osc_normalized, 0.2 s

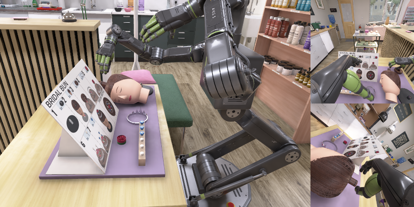R 594 -118 910, 18 22 -96, 13 96 25, 46, tips 15 16 124, 23 77 125, 7 77 125, -10 40 66, -22 39 60. L 358 149 1139, 30 -52 -80, -92 -37 -10, 96, tips 15 12 123, 21 -106 124, 4 -106 125, -13 -107 122, -28 -104 102. Base. Camera 416 930 1285, -7 -88 -47, -100 6 3

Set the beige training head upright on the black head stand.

[0.073, 0.036, -0.038, -0.115, 0.127, -0.020, 0.04, 0.000, 0.000, 0.000, 0.000, 0.000, 0.000, 0.000, 0.000, 0.000, 0.000, 0.000, 0.000, 0.000, 0.000, 0.000, 0.000, 0.002, 0.000, 0.000, 0.000, 0.000, -1.00, 0.000, 0.000, 0.000, 0.000, 0.000, 0.000, 0.000, 0.000, 0.000, 0.000, 0.000, 0.000, 0.000, 0.000, 0.000, 0.000, 0.000, 0.000]
